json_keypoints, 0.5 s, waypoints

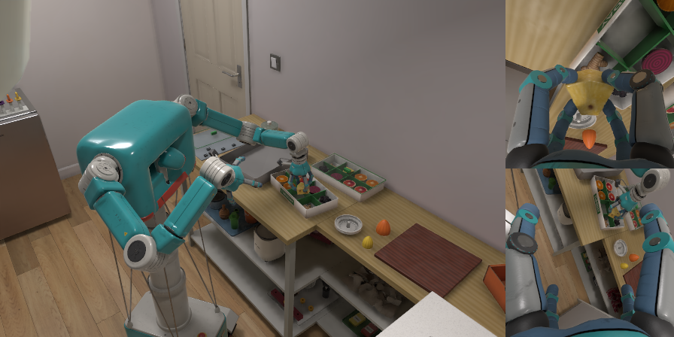R 425 -94 411, -4 77 -64, 100 3 -4, 126, tips 0 -73 123, 72 0 123, 0 72 123, -72 0 123. L 536 320 136, 10 3 -99, -66 75 -5, 41, tips 0 27 123, 27 0 123, 0 -28 123, -28 0 123. Base. Camera 875 -1117 1172, -30 78 -54, 94 34 -3
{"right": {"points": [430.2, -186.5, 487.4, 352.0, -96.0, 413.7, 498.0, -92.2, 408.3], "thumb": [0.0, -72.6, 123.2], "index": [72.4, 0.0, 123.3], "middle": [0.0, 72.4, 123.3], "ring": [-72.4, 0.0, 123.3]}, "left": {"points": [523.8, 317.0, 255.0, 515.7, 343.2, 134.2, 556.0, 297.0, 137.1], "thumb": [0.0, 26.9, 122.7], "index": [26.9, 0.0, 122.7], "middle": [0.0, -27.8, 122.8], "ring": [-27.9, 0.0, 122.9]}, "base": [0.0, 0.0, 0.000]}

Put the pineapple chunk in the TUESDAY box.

{"right": {"points": [431.7, -187.2, 486.6, 353.3, -96.7, 413.1, 499.3, -92.8, 407.5]}, "left": {"points": [526.4, 315.6, 253.9, 523.1, 336.2, 133.4, 553.3, 301.0, 135.5], "thumb": [0.0, 22.7, 121.5], "index": [21.7, -2.0, 120.7], "middle": [-3.0, -18.8, 119.8], "ring": [-18.4, -2.0, 119.9]}, "base": [-3.1, -2.7, 0.068]}
